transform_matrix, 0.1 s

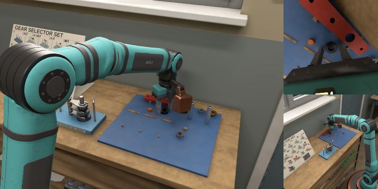R 659 -364 25, 0 0 -100, 58 -81 0, 49. Base. Camera -205 -327 619, 85 6 -52, 9 -100 3
matrix: 0.812 0.584 -0.002 0.659 0.584 -0.812 0.003 -0.364 0.000 -0.004 -1.000 0.025; gripper: 0.049
base: 0.000 0.000 0.000

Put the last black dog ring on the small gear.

matrix: 0.812 0.584 -0.002 0.660 0.584 -0.812 0.003 -0.364 0.000 -0.004 -1.000 0.024; gripper: 0.029
